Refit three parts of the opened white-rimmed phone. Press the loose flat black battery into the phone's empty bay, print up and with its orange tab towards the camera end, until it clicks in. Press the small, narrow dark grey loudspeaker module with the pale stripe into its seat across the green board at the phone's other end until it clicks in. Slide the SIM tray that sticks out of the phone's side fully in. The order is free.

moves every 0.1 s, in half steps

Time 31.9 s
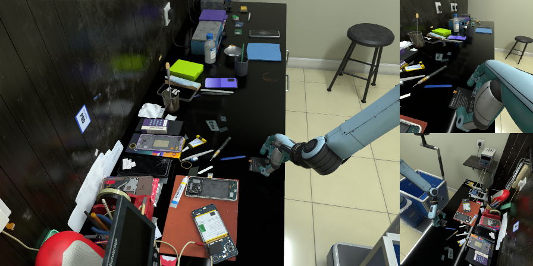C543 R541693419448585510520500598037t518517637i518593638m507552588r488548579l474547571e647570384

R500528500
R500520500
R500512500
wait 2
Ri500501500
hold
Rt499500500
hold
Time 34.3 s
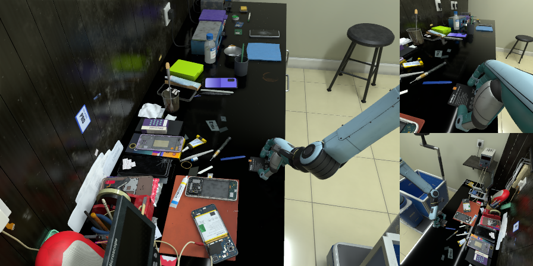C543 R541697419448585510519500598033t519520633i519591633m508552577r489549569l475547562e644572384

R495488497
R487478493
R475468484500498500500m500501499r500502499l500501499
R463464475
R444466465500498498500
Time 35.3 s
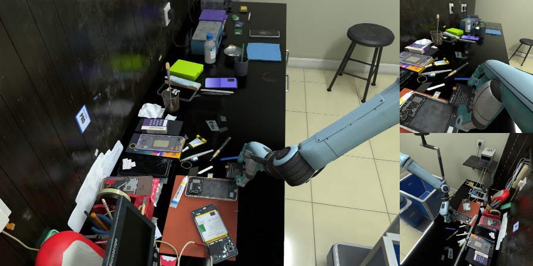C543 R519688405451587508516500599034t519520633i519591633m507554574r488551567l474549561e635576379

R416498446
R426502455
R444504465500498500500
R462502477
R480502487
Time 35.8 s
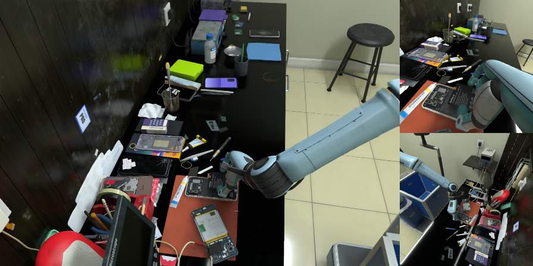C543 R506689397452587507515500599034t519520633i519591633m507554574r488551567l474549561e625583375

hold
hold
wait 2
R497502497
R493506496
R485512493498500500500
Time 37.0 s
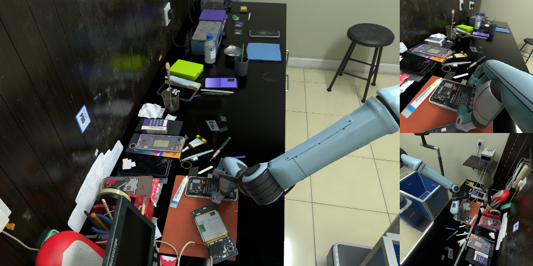C543 R502693395452588506514501599034t519520633i519591633m507554574r488551567l474549561e620587374

R498508500
R500506500
hold
hold
hold
R500498500t500509498i501492498
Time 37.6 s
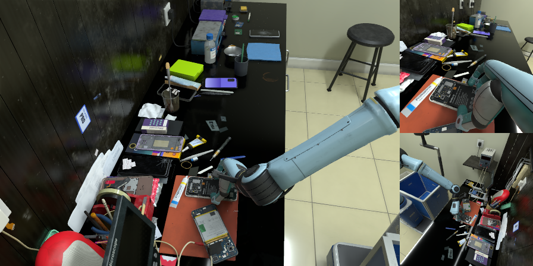C543 R502694395452588506514501599034t519520633i519591633m507554574r488551567l474549561e620588374

R500496500t500503499i500497499
R498492498t500500501i500500501
R498490498t500499502i500501502
R500488498t498499503i499502503
R500488500t499498502i499502503m500499503r500499502l500499502
Rm500499507r500498505l501497503
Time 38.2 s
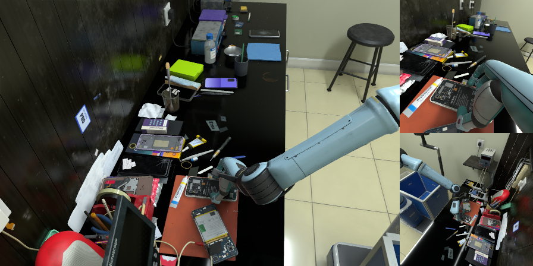C543 R502693395452588506514501599036t518519635i518592635m507554574r488551567l474549561e620587374

Rm500499507r500499504l501498506
Rm500500507r500498508l501499504
Rm500500507r500499506
Rm500499506r500499505l500500502
hold
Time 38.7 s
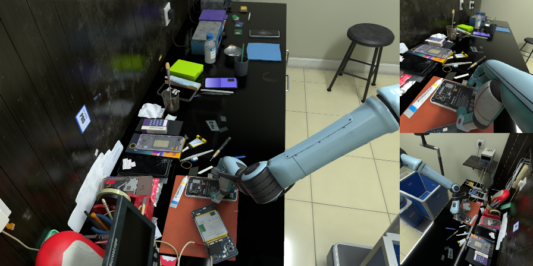C543 R502692395452588506514501599037t518518636i518593637m507552587r488548577l474547567e621587374

Rt501504494i501497494r500500502l501500504
Rt502507493i502493493l501500503
R500502500t502510494i502491495
R500504500t501508498i501494499
R502506500t500501498i500499498m500500499r500500499
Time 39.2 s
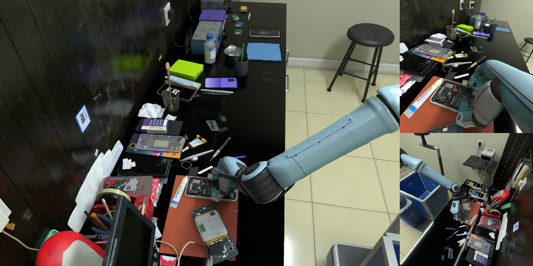C543 R502692395452588506514501599022t520528629i520584630m507551588r488548579l475546571e620587374

R502506500t499494501i500498500m500501500r500500499
R502506500500500498500t500497500i501496500r499500500
R502506500t501503500m500500501r500500501
R502506500i500498500
R502506500t501505500
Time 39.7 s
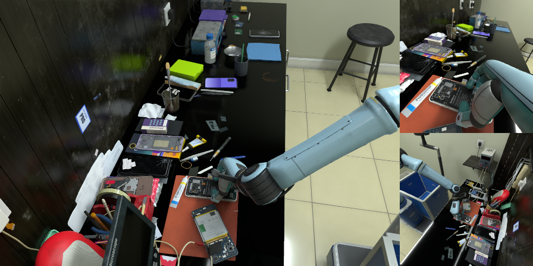C543 R502693395453588506514501599021t520527628i521580630m507552588r488548579l475546571e620587374

R500508500t500500499i500499499r500500499
R500512500502500498500t500503498i501495498m500500498r500500497l500500498
R500514500t500501500i500501500m500500499r500500499l500500501
R500516500t500501500i500499500l500500501
R500516500500500500500t500501501i499502501m500500501r500500501
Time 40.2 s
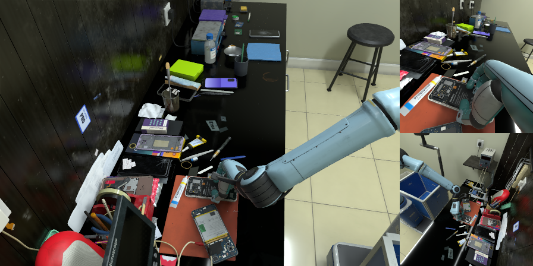C543 R502695395454588507514500599016t520531627i521579629m508552587r488548577l475546571e619589374

R500516500
R502520500
R502526500i500501501
R502528502
R502530502
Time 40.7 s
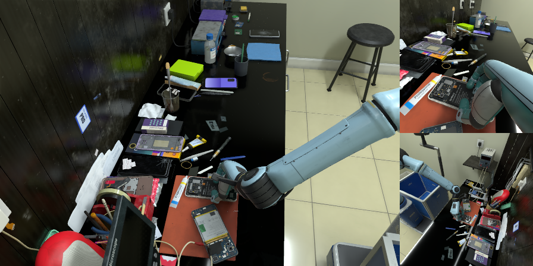C543 R502696395453588506514500599015t521532627i521579629m508552588r488548578l474546571e619589374

Rt498499502i499501502
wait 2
R500524500500500500500t497497502i498504503
R500516500
R500500500t497496502
R498484500500498502500i498505503
R491468502496492507500t497496502
R480456506495486513500t499498501i499504502
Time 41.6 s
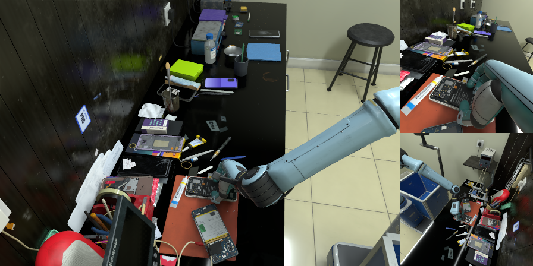C543 R502695395452588506513501599020t519529629i520583631m508552588r488548578l474546571e620588374

R469452511491480523500t501501499i500499499
R460458515489474528500i501497498
R455464519487468532500
R453466518486466536500t501501500
R453470516486466534500
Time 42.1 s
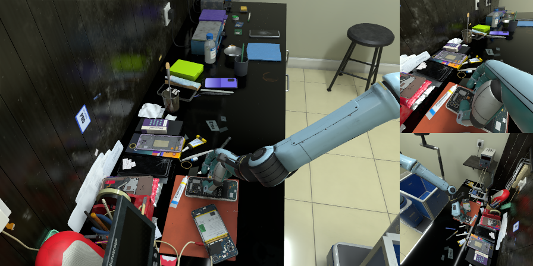C543 R493685397437577489494509599019t520530628i520582630m508552588r488548578l474546571e625583380

R458476513487470532500
R467480511490476524500
R478486507492482517500
R488492506495490511500
hold
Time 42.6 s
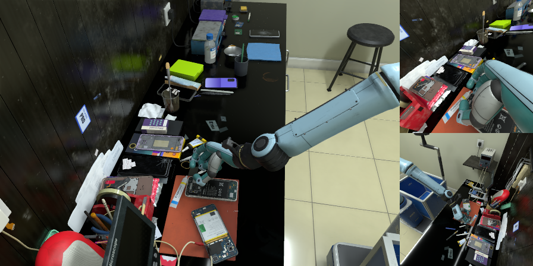C543 R486681399428565474476513596018t520530628i520582630m508552588r488548578l474546571e627583385

hold
hold
hold
hold
R498498500
R486494497500494502500
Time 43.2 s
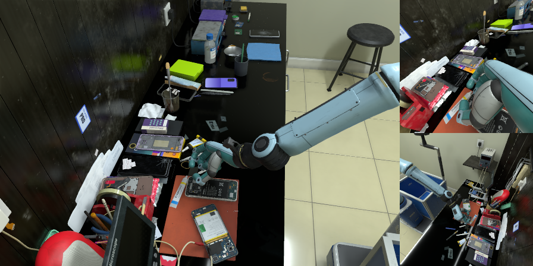C543 R485681399428563473475513596018t520530628i520582630m508552588r488548578l474546571e627583386

R468486495499486504500
R446476492496476507500e478508517
R429468488494466509500
R421466486494458509500
R423466489495452505500
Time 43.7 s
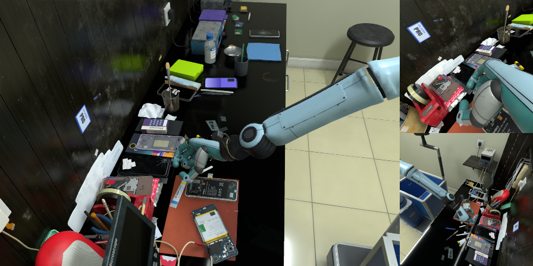C543 R475676396431560460459513590018t520530628i520582630m508552588r488548578l474546571e623585389

R433474497498448500500
R449482507499448494500e463538547
R465494519503452488500e467542546
R483504529504460482500e474540543
R496512536506468481500e477532538
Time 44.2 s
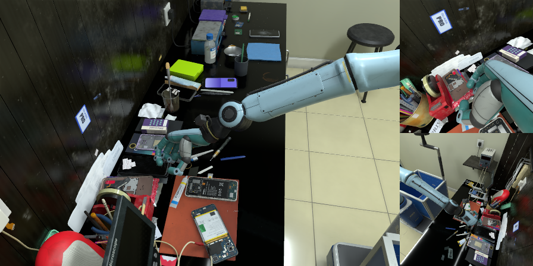C543 R466674397453563438430517570018t520530628i520582630m508552588r488548578l474546571e616592398

R502514535506478483500
R504510526505486489500
R503508515504492493500
R503502507
hold
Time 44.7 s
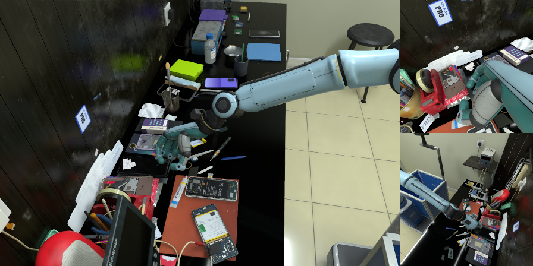C543 R467676401463568436426520564018t520530628i520582630m508552588r488548578l474546571e613595402

hold
hold
R489500495502500498500
R475500492507502497500
R453500483513502495500
R435500477522504493500
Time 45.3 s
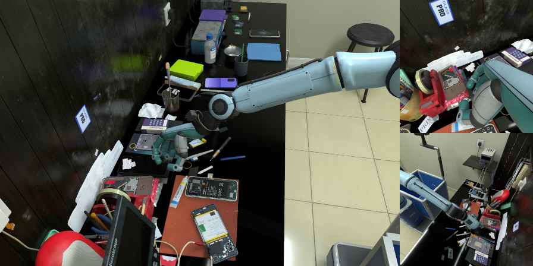C543 R465676401464570438426520565018t520530628i520582630m508552588r488548578l474546571e611597401

R419500469529508490500
R409500469533514491500
R409502469534516493500
R413506476531516497500
R424514483524514501500
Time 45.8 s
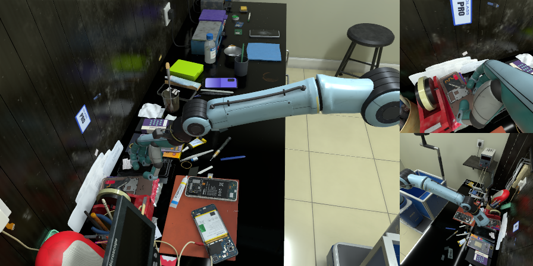C543 R447677396465584457432509573018t520530628i520582630m508552588r488548578l474546571e597613393

R433522487518512502500
R443526491511508505500
R450526493507506504500
R464522498505504503500
R473516500503502503500
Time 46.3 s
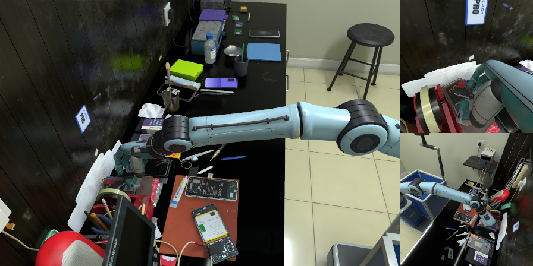C543 R435682394462586467437502578018t520530628i520582630m508552588r488548578l474546571e587631389

hold
R494502501
R498500500
hold
hold
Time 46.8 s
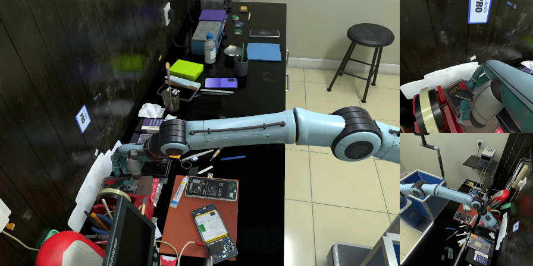C543 R433683395461586468437501578018t520530628i520582630m508552588r488548578l474546571e586635389

hold
R498506502
R495512505
R494522509
R492528510
R494528509
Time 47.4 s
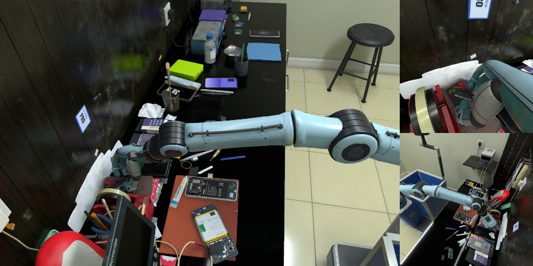C543 R432686396461586468437501578018t520530628i520582630m508552588r488548578l474546571e585637389

R497526505
R500520502502500500500
R500512500
hold
hold
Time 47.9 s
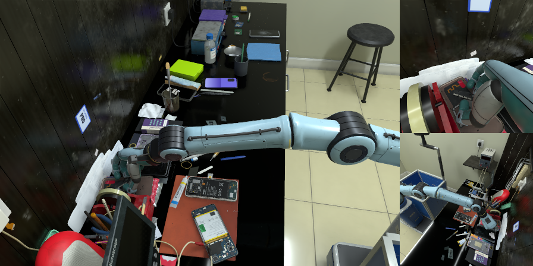C543 R431689396461587469437500578018t520530628i521581629m508552588r488548578l474546571e585639390

hold
Rt500502500i500497501
Rt500504500i500495501
Ri500495500
R500504498t500503500i500495500
Rt500502500i500495500
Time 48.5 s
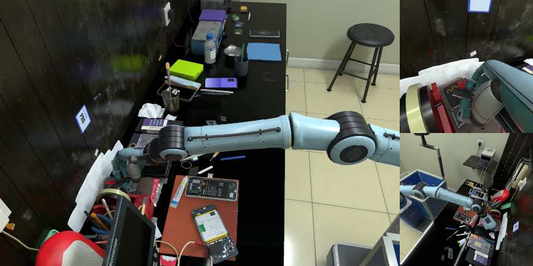C543 R431689396461587469437499578013t520534628i521577630m508552588r488548578l474546571e585639390

Rt500502500i500495500
Rt500502500i501495500
Rt500503500i501495500
Rt500503500i501495500
Rt500503500i500495500
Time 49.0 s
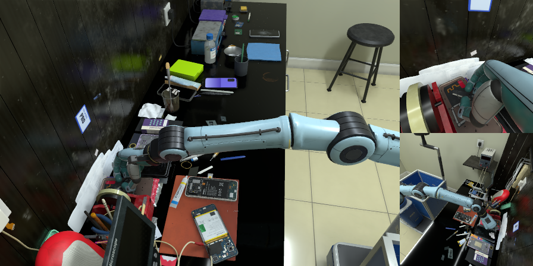C543 R431690396461587469437500578004t521538628i522569630m508552588r488548578l474546571e585639390

Rt500499500i500499499
Rt500501499i500497498m500500498r500500499l500500498
Rt500503498i501495497m500500496r500500496l501500497
R500500500
Rt500505499i501494498m500500496r500500496l501501497
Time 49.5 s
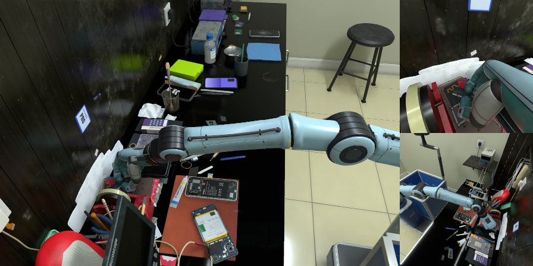C543 R431690396461587469437500578004t521538627i522569630m508552585r489548575l475546568e584639390

Rm500500496r500500497l501501497
Rt500503499i501496498m500500496r500500497l501501497
Rt500504499i501495497m500500496r500501497l500500497
Rm500500496r500501497l500500497
Rm500501497l500501498
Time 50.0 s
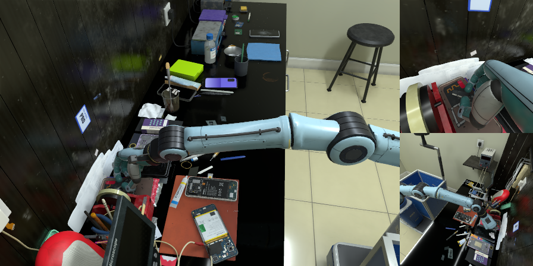C543 R431690396461587469437500578004t521538628i522568630m508552578r489548570l475548564e584639390

Rr499501498
Rt500505498m500501499l500501499
R500498500m500501498r499501498l500501498
R500496500r500501498
R502492498500498500500t500504498r500502499l500501499
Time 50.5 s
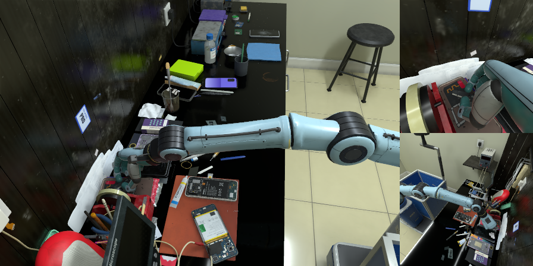C543 R431690396461587469437500578005t521538628i522568630m508553575r488549568l474549561e584639390

R508482500500496500500t499503499i500497498m500500501r500501500l500500501
R520472501500492500500m500499503r500500502l501499502
R535464500500486500500m500499504r500499503l501499503
R555462500500480500500m500499504r500499503
R576466499500474500500
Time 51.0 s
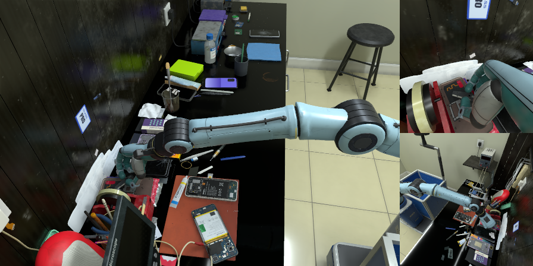C543 R435685396463587467433500574005t520537628i522568630m508552578r488550570l474549563e589628391

R597474499500470500500
R613486499500466500500t501504498l500499501
R623494501500466500500i501496498m500500499l500499500
R627498502500464498500t501505498m500501498r500501499l500500499
R629500500500464498500i501495498m500501497r500501498l501501498
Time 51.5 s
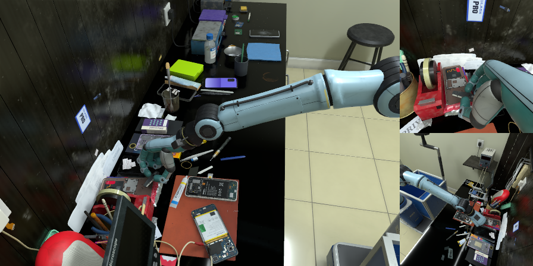C543 R456682395470587460419499558005t520537628i522568630m508552579r488549571l474548564e605602395

R629502500498464498500t501506498m500501497r500501497l501501498
R630502498498464498500l500501498
R628504498498464500500m500500498r499501498l500501498
R621506499500466500500
R613512497500468500500
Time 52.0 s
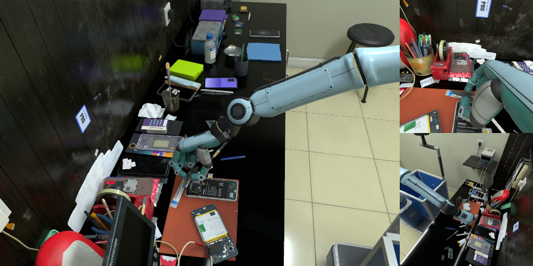C543 R485683395482587454406499535005t521538628i522568630m508553575r488551567l474550561e622588399

R605516497500472498500
R597522497498476498500
R589524497498480498500
R579526497498482500500
R566524497500486500500t500505498
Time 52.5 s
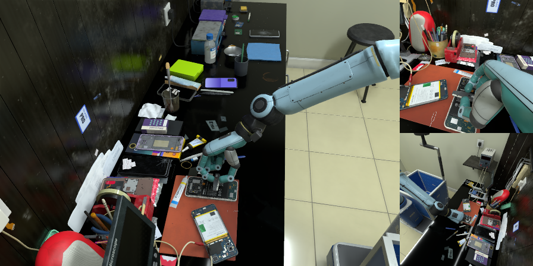C543 R505687394490587452402499519005t521538628i522568630m508553575r488551567l474550561e632584401

R550518497500490500500t500503498i500497498m500500501l500500501
R533512499500494498500m500500503r500499502l501499502
R518506500m500499504r500499503l501499503
Rm500499504r500499503l501499503
R502500500500498500500
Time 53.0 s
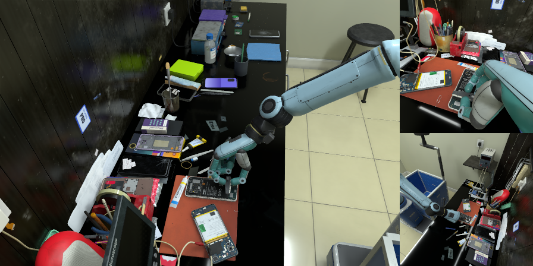C543 R512689394492587451401500515005t520538628i522568630m508552579r488550570l474549564e636583401

R500500500
hold
hold
R504504499498500498500
R508508500
R515516499497500493500
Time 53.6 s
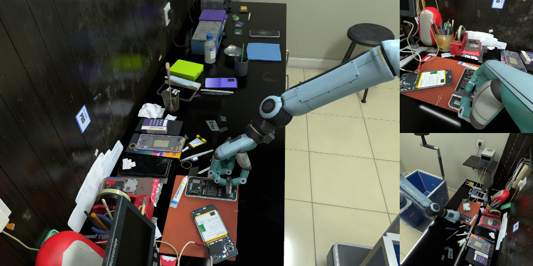C543 R512690394493587451401500514005t520538628i522568630m508552580r488550571l474548565e636583401

R519522498495500493500
R517524498495500493500
R515524499
R508520500499500496500
R504516499
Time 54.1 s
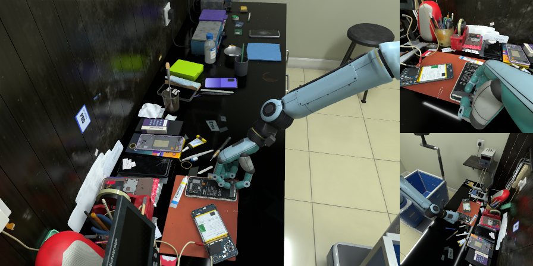C543 R515694393497586449401505514005t520538628i522568630m508552580r488550571l474548565e635584402

R500512498
hold
R500504500
hold
hold
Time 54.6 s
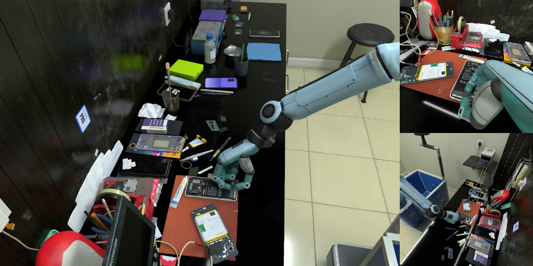C543 R515696393497586449401505514005t520537628i522568630m508552580r488550571l474548565e634584402

R500500500t500502499i500499500
R500498500t500501500i500500501
Rt500499500i500501500
R500496500
Rt500498500i500502500
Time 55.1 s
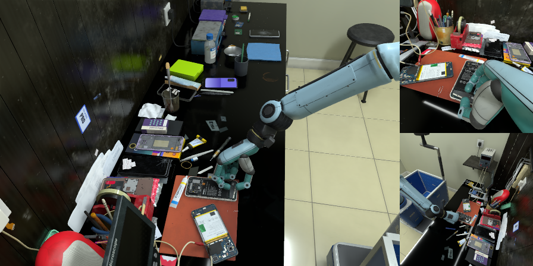C543 R515695393497586449401506514006t520537628i522569630m508552580r488550571l474548565e634584402

R500494498t500497500i499506500m500500503r500500502l500500502
R500492498t500498500i499506500m500501504
R500488498500498502500t501500500m500500506r500500502
R502482500502494509500t500502500m500500503r500500502l500500502
R502476500504488517500m499500503r500500502
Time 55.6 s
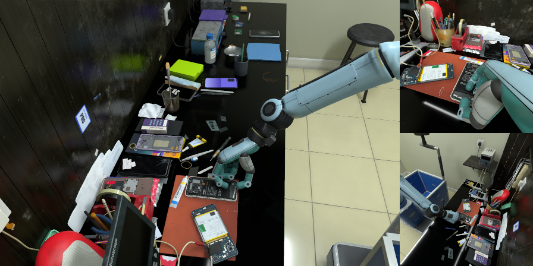C543 R515694393497586449401504513011t521535628i521575630m508552586r488550574l474548567e635584402

R504474501508482526500m499500502r500500502l500500502
R506476501511476533500m500500502r500500502
R506476501512474538500r500500502l501500501
R506476501511472541500m500500501r500499502l501499501e523508505
R508478502511472541500
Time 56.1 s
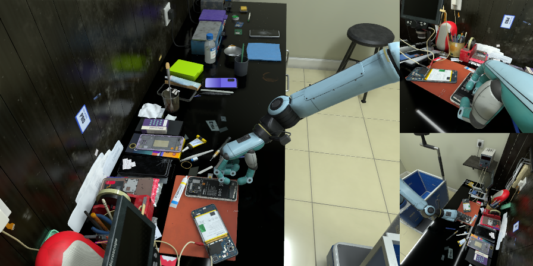C543 R516688394484587454402479495010t520536628i521575630m507552588r488549577l474548569e640584402

R508478502511472541500r500499501
R506478501513472542500r500499501l501499501
R506480501512474540500
R505484503509478533500
R503488503507482524500
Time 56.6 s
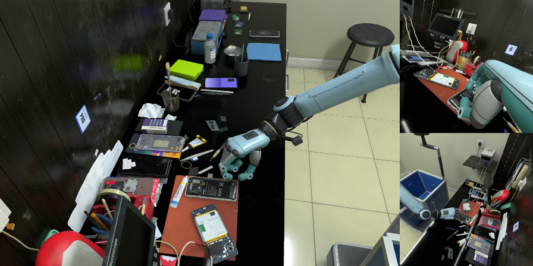C543 R516684394468585457414456475009t521536628i521575630m507552588r488548578l475546571e644587404

hold
R500496500502494509500
hold
hold
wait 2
Rt505502501i500504502m500500501
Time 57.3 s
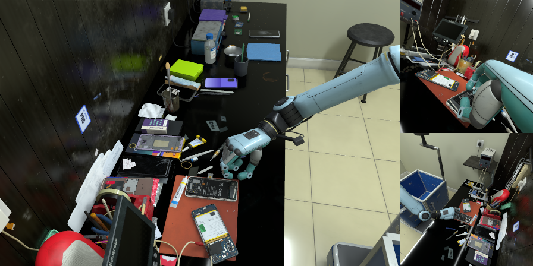C543 R516683394466584457417451471009t521536628i521575630m507552588r488548578l475546571e644588404

Rt529516502i497524510m499503520r500499506l500500502
Rt550537494i498557508m497532553r498511541l500499516
Rt550555477i506577490m497593552r493561564l491525547
Rt524563464i509565476m499624508r491613536l479577543
Rt496552465i511534479m501592478r494603498l474595510
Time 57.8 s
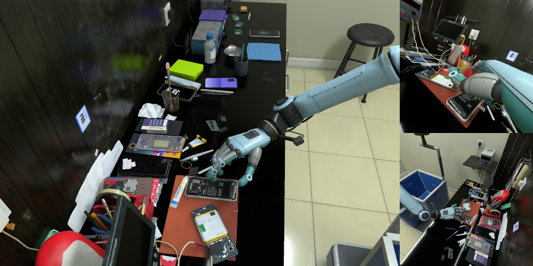C543 R516683394466584457417452471040t582592609i524658627m504642648r481610645l466575621e644588404

Rt485532478i507512489l485569482
Rt492511491i503499501m500506494l497525484
Rt497492506i494473522m499474518r501493505
Rt494474516i489435535m499417523r503442520l504475516
Rt481458515i491405526m501384483r507395493l514427512
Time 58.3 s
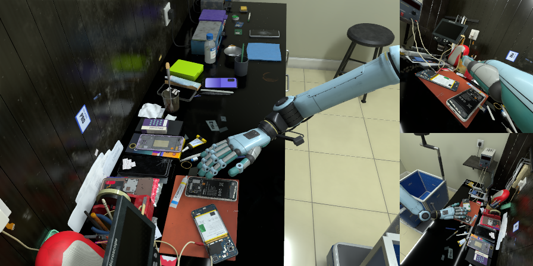C543 R516683394466584457417452471022t568617594i526652633m504662638r480657629l451642606e644588404

Rt467449503i497422508m503409448r507404452l520410476
Rt465455493i501457497m501460449r504449438l515437450
Rt478474493i500491498m501492477r502489462l510479461
Rt488488495i500497499m501498492l504498486
Rt496498497m501500495r500500496l501500494
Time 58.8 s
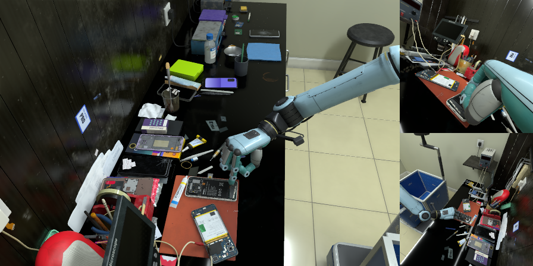C543 R516683394466584457417452471000t529554599i520561650m507552593r488548581l473546576e644588404

R501502496t498499498i500497499r500500499
R499508494t498500499m500500498
R497518487
R494528480500500498500t499500499
R493532478
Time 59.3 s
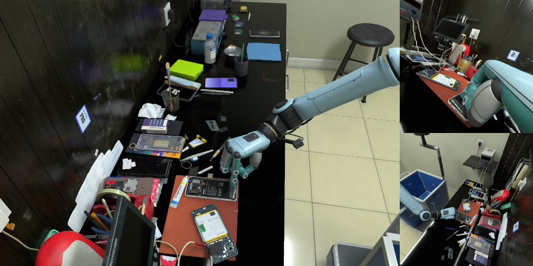C543 R516685393466584457417452471000t525553596i521556648m507552589r488548579l473546571e643589404

R494530480
R497524487
R499520494
R500514498
R502510500
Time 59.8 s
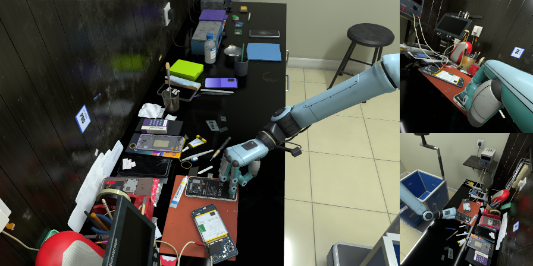C543 R515691390466584458417452471000t525552595i521556648m507552589r488548579l473546571e640592403

R502504500
R504496501
R502484498
R502470498
R500464500
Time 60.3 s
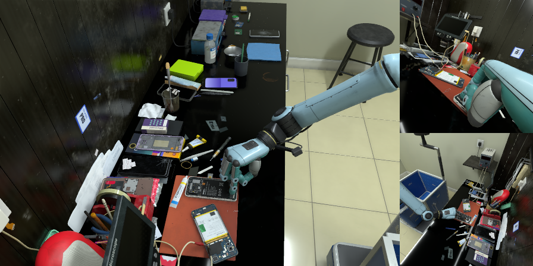C543 R516689390466584458417452471000t525552595i521556648m507552589r488548579l473546571e641591403

R500464500
R500474500
hold
hold
R500498500
